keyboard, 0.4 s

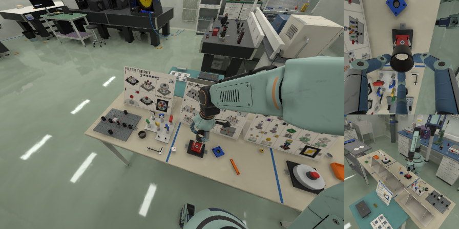R 143 511 292, 2 100 1, -74 2 -67, 42, tips 0 -32 146, 29 16 146, -19 11 147. Base. Camera 699, 0 78 63, 100 0 0

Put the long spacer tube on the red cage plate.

> f36 w1 x15
